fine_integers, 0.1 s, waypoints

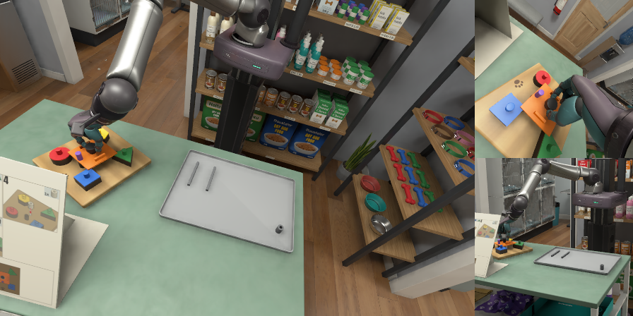R 661 -215 78, 0 0 -100, 5 -100 0, 13, tips 12 28 124, 17 67 125, 6 44 72, -10 41 64, -21 40 57. Base. Camera 997 253 633, -69 -11 -72, -36 91 21
66149,-21532,7818,-31378,-810,-56,1316,1227,2756,12438,1712,6722,12518,619,4423,7193,-1001,4069,6415,-2116,4038,5746,0,0,0

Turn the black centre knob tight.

66191,-21499,7808,-31373,-798,-58,2048,1675,2248,12437,1439,7229,12508,617,4421,7156,-1006,4070,6433,-2113,4044,5698,-26,59,3
